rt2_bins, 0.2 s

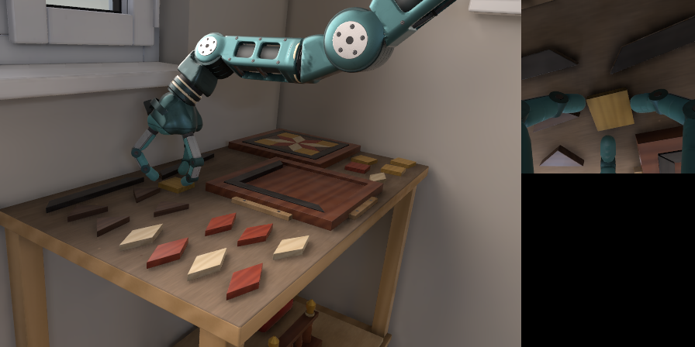R 523 329 20, 0 0 -100, -24 -97 0, 57, tips 0 -37 143, 31 18 142, -32 18 142. Base. Camera -275 598 308, 83 -47 -30, -47 -88 8

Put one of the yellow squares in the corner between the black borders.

0 128 128 125 128 128 128 158 128 128 128 128 128 128 128 128 128 128 128 128
